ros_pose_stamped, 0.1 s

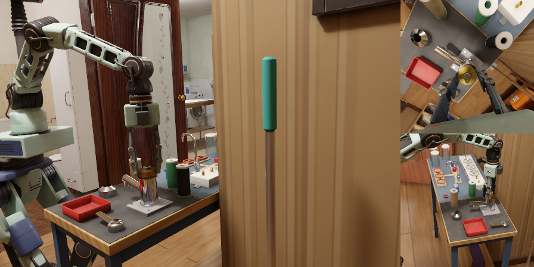R 628 -191 125, 1 -1 -100, 89 46 1, 50. Camera 1028 -974 365, -28 94 -17, 96 28 -5
pose: {position: {x: 0.6276, y: -0.1905, z: 0.1246}, orientation: {x: 0.520, y: 0.854, z: -0.001, w: 0.008}}
gripper: {position: 0.0496}

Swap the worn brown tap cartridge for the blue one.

pose: {position: {x: 0.6282, y: -0.1914, z: 0.1245}, orientation: {x: 0.302, y: 0.953, z: -0.006, w: 0.003}}
gripper: {position: 0.0386}
